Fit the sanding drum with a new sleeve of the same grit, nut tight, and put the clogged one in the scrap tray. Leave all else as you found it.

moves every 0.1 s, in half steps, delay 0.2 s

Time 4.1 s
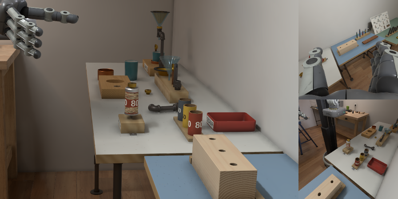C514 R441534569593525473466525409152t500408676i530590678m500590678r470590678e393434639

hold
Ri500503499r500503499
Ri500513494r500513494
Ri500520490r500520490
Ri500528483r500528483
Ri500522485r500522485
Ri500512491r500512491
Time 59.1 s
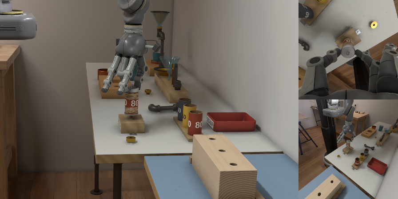C514 R489589662500600500448500415041t500466676i530610669m500530678r470611668e440439693

R500488500
R500476500i500498501r500501499
R500468500
R500466497i500497502
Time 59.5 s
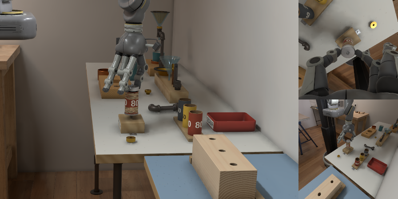C514 R489587662500600500448500415041t500466675i530608670m500530678r470606672e440439694

R501462483500502500500i500496502
R500462465500506500500
R499478438500508500500e494498470
R502496417500510500500i500497501e509512454
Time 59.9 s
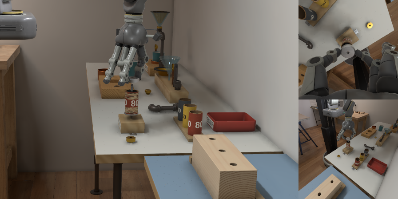C514 R489579660500600500447500415041t500466675i530604673m500530678r470603674e435435695

R505512408501510501500i500496502
R505524408500508500500
R502538417499510499500i500496502
R500548429499510499500
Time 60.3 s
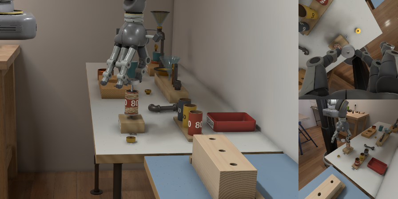C514 R490579642500600501441500420041t500466675i530600674m500530678r470603674e437437686

R500556450500508500500
R503556470500506500500
R502544487499504499500i500498500
R499528499
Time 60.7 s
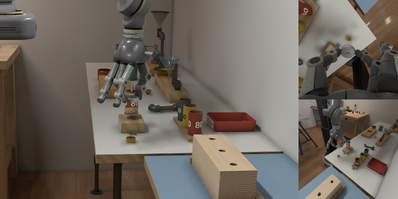C514 R490591628500600501435500424041t500466675i530597676m500530678r470603674e444446676

R497512500499502499500
hold
R500500500
hold
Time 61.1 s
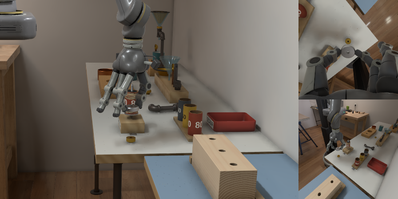C514 R490596627500600501434501425041t500466675i530595676m500530678r470603674e447451673

hold
R500518500
R501540499
R501562499
R501572499
R500568500
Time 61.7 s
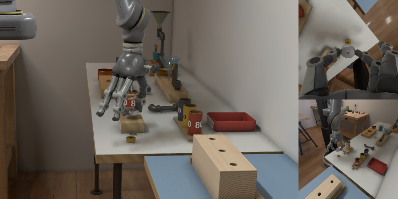C514 R490601627500600500434500425041t500466675i530595676m500530678r470603674e449454672

R500554500
R500538500
R500526500
R500512500
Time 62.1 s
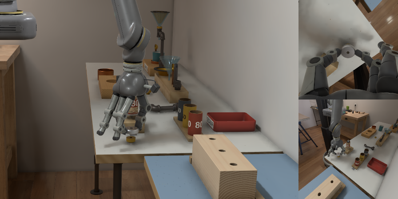C514 R490615627500600501434500425041t500466675i530595676m500530678r470603674e454464668

hold
hold
hold
Rt500504499m500494499r500503498
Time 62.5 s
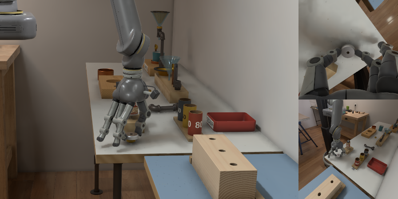C514 R490619626500600500434501425041t500466675i530595676m500530678r470603674e455467667

R500498500t500501500m500499500r500501500
Rt500498500m500501500
R500498500t500497500m500502500
Rt500496500m500503500
Rt500492500i500508496m500509500r500506496
